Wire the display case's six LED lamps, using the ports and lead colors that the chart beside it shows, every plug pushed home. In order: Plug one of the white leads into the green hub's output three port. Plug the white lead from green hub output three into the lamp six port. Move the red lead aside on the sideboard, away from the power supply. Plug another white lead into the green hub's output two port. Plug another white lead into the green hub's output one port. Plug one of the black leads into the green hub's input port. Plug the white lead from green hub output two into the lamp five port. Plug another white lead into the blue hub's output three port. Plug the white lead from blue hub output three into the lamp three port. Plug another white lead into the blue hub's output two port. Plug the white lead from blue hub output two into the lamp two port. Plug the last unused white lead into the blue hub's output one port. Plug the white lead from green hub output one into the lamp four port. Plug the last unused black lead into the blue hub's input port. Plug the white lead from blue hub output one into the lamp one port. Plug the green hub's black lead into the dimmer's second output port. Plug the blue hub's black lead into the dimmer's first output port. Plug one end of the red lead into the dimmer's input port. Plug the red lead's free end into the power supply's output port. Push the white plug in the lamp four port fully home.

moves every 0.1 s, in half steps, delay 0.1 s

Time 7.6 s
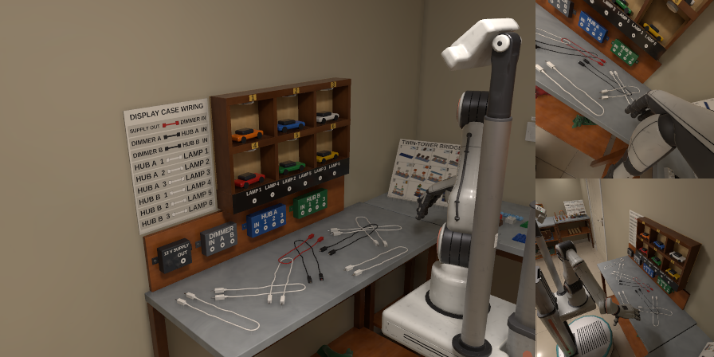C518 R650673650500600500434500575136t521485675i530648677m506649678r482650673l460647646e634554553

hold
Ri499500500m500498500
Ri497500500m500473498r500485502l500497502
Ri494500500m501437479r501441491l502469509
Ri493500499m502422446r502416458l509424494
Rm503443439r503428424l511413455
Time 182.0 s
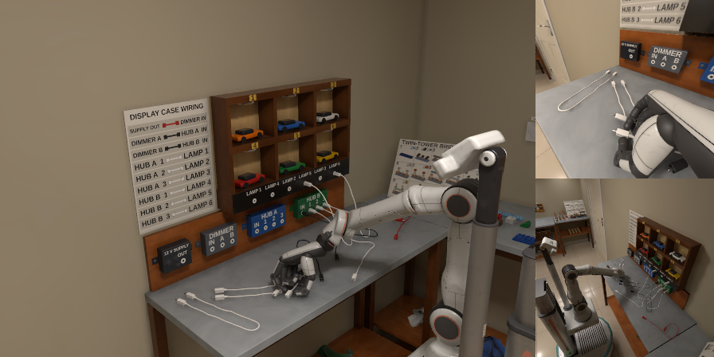C518 R508704582478586455410500544006t524547655i525586656m509562605r486557594l469555585e624609537

R502498500
hold
hold
hold
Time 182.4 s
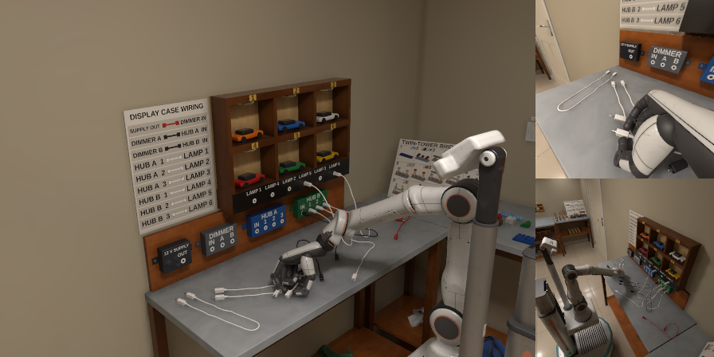C518 R508704582478586455410500544006t524547655i525587657m509562605r486557594l469555585e624609537

hold
hold
hold
hold
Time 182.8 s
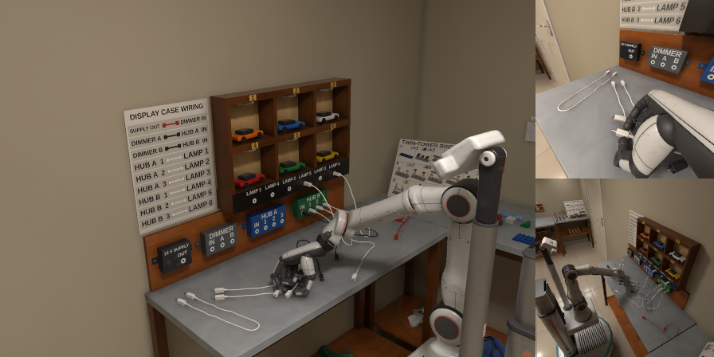C518 R508704582478586455410500544006t524547655i525587657m509562605r486557594l469555585e624609537

hold
hold
hold
hold
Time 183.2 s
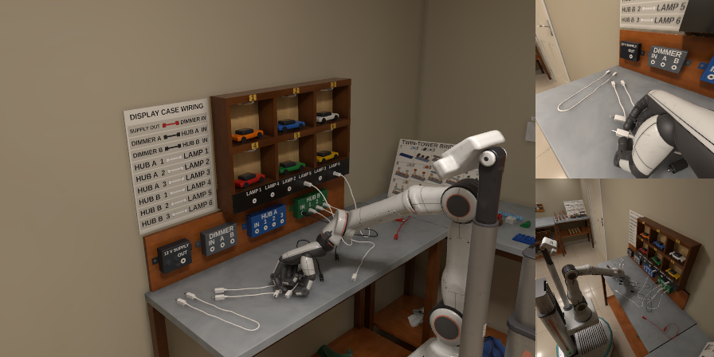C518 R508704582478586455410500544006t524547655i525587657m509562605r486557594l469555585e624609537

Ri499500500
hold
hold
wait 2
Rt500503500i500497500
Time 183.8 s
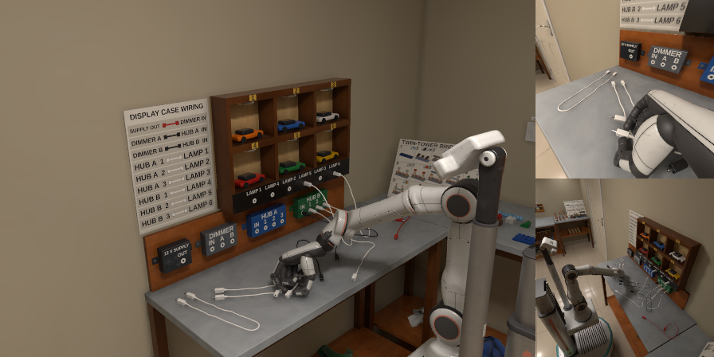C518 R508704582478586455410500544006t524547655i525587657m509562605r486557594l469555585e624609537

Rt500505500i501495500
hold
Rt500504500i501495500
Rt500499499i500499499
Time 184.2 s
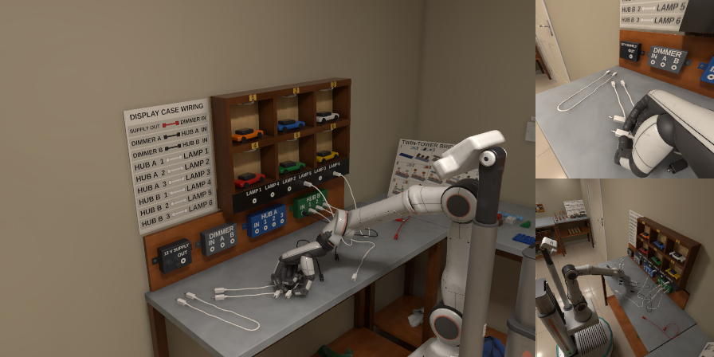C518 R508704582478586455410500544000t524551655i526583657m509562605r486557594l469555585e624609537

Rt500501498i500497498m500500498r500500498l501500498
Rt501505497i501494497m500499495r500500496l501501496
Rt501507497i501493497r500500496
R502500500t501506498i501494498m500500495r500500496l501501496
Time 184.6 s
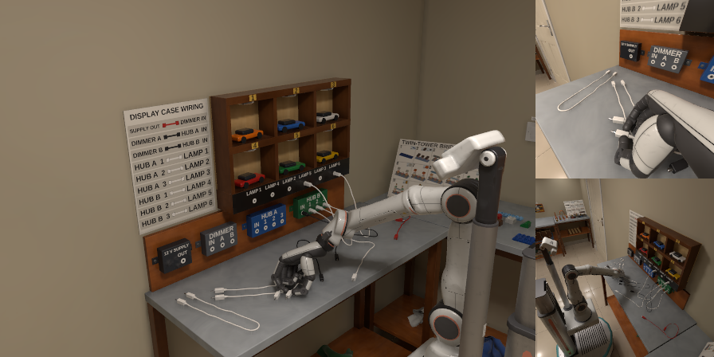C518 R508704582478586455410500544000t524551654i526581656m509561602r486557591l470556582e624609537

R502502500m500500495r500500496l501501497
Rr500500496l501501497
Rm500500496r500501496l500501497
Rm500500496r500501496l500501497
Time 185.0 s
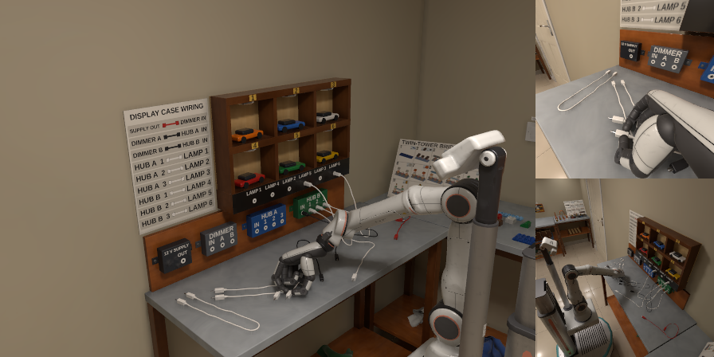C518 R508704582478586455410500544000t524551654i526581656m509561596r486557586l470557578e624609537

R500502500
Rm500501496r499501496l500501497
hold
R502500500
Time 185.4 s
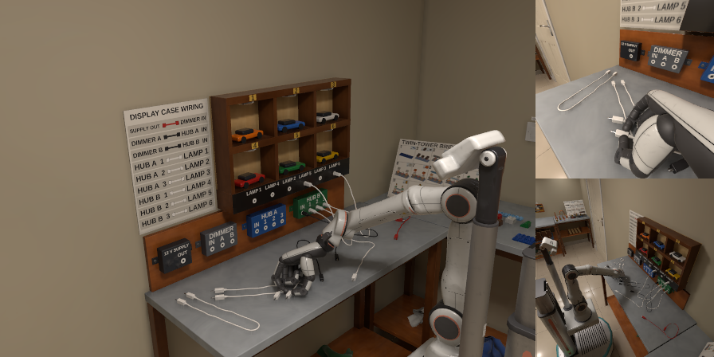C518 R508704582478586455410500544000t524551654i526581656m509562592r486558582l470559574e624609537

Rm500502498r500502498l500501498
hold
hold
hold
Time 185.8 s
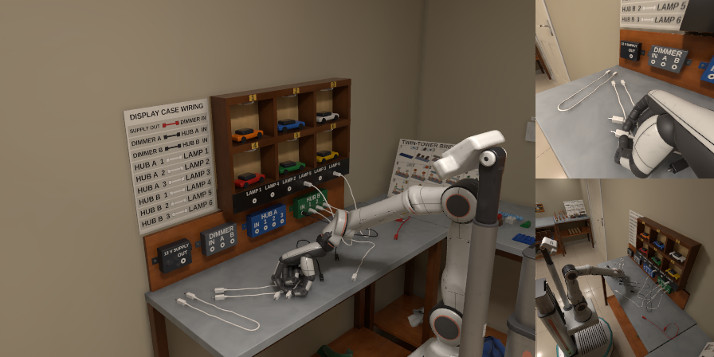C518 R508704582478586455410500544000t524551654i526581656m509564589r486560579l469560572e624609537

R502474500t501510496i501491495m500499501r499501501l501499501
R502448500500502500500t502516493i503485492
R504432499501510498500t502517492i503484491
R505434497501520496500r500501499
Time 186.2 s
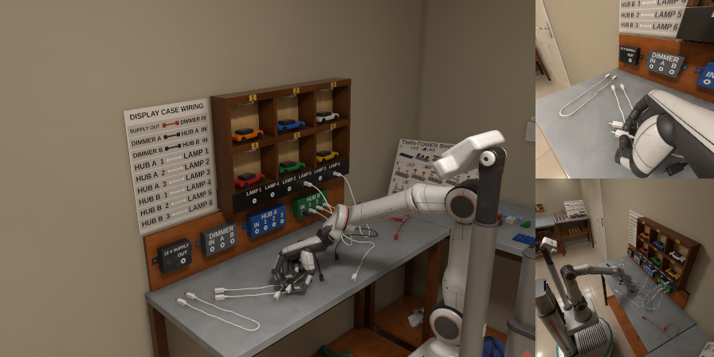C518 R509696581477587456412501547000t524552654i526581656m509563590r485560581l469559573e628609533

R503446497500526498500m500501499l500500499
R503462497500530500500
R502474500500532502500
R502472501501532504500
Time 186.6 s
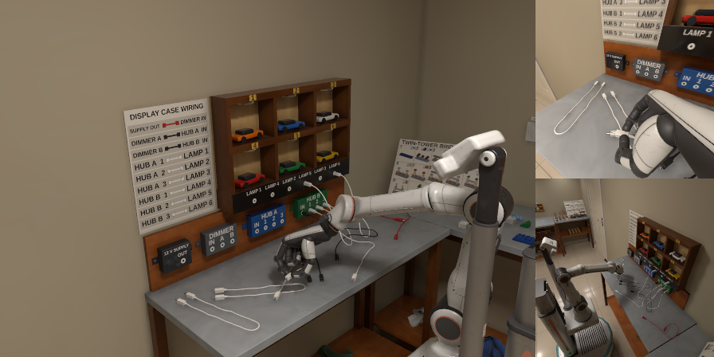C518 R509686582467587462425501566000t524552654i526581656m509564589r486561580l469559572e638611527

R505470505500528502500
R507466511500528502500
R507466519500528500500
R510468524501526498500
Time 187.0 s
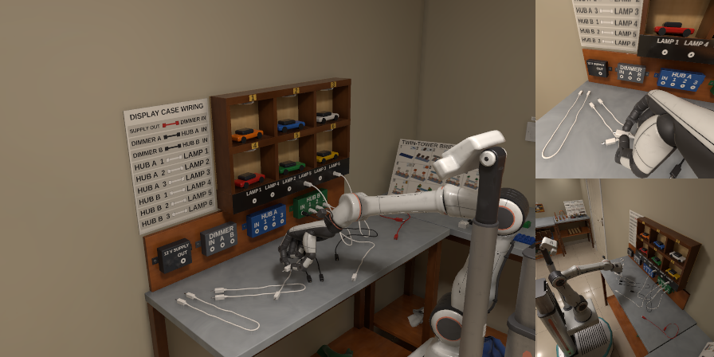C518 R509679584458586470441500581000t524552654i526581656m509564589r486561580l469559572e644612523

R512472530501528496500
R513478536501530496500
R513484542502532493500
R514486550504534491500
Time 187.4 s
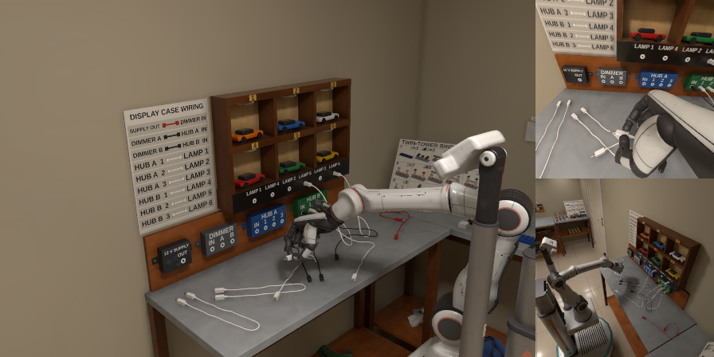C518 R512674592455587480460501592000t524552654i526581656m509564589r486561580l469559572e646613523

R518492555505538488500
R519496561509540487500
R520500565513542485500
R519504567515542484500
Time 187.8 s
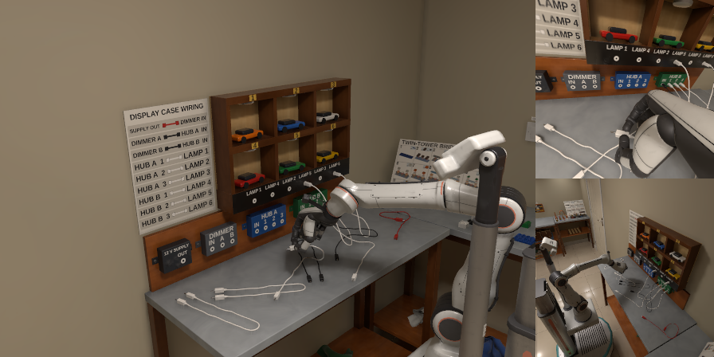C518 R516673606459591497488498599000t524552654i526581656m509564589r486561580l469559572e642611527

R518508572519544485500
R519512576523546486500
R519514578528548487500
R518518580532548486500
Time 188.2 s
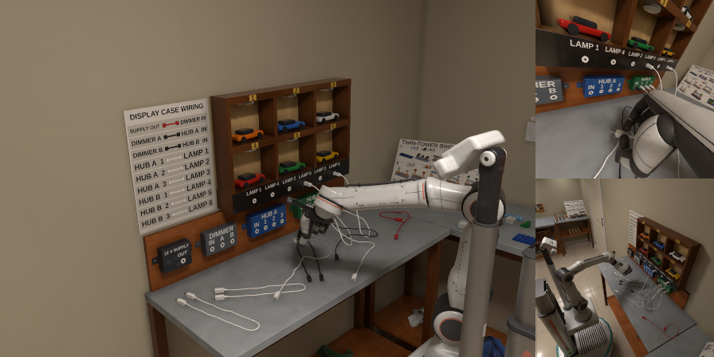C518 R520675624471592524521482596000t524552654i526581656m509564589r486561580l469559572e630610534

R514522583537548485500
R511524588544546485500
R508526589547542488500
R504528592547540490500
